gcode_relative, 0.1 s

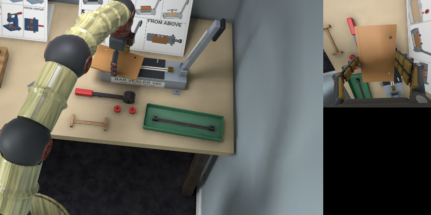R 610 -455 136, 1 -1 -100, 84 -54 1, 102. Camera -391 -116 1665, 44 -24 -86, -30 -95 11

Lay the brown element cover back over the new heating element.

G91 G1 X-2.8 Y-21.9 Z-5.5 A0.2 B0.1 C2.7 S99.6
